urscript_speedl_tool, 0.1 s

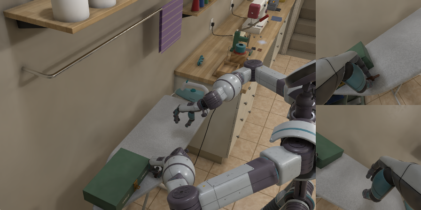R 166 1130 1391, -15 98 8, -88 -17 44, 40, tips 21 28 153, 30 88 155, 6 88 155. L 19 1307 1153, -9 99 4, 88 10 -46, 0, tips 21 -43 153, 24 -72 155, 9 -54 83. Base. Camera 2210, 1 59 81, 100 -2 0

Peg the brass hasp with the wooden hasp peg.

speedl(in_tool([0.000, 0.000, 0.000, 0.00, 0.00, 0.00]), a=5) # right
rq_move(169) # right
set_thumb([0.000, 0.000, 0.000]) # right
set_index([0.000, 0.000, 0.000]) # right
set_middle([0.000, 0.000, 0.000]) # right
speedl(in_tool([-0.001, 0.007, -0.071, 0.00, 0.00, 0.00]), a=5) # left
rq_move(255) # left
set_thumb([0.000, 0.000, 0.000]) # left
set_index([0.000, 0.000, 0.000]) # left
set_middle([0.000, -0.001, -0.025]) # left
set_base([0.000, 0.000, 0.00])
